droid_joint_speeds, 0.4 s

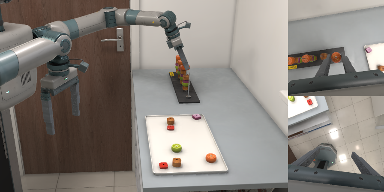R joints 107 44 -87 121 -72 96 -101, 486 -190 1075, 0 0 -100, 0 -100 0, 128. L joints 108 78 -104 89 -101 75 40, 620 668 1007, 36 18 -92, 46 -89 0, 41. Torso joints 674. Base. Camera 1161 -1058 1644, -37 83 -41, 91 41 0

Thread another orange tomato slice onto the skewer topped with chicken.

[0.00, 0.00, 0.00, 0.00, 0.00, 0.00, 0.00, 0.00, -0.06, 0.07, 0.07, -0.26, 0.06, -0.05, -0.33, 0.69, 0.000, 0.000, 0.000, 0.000]
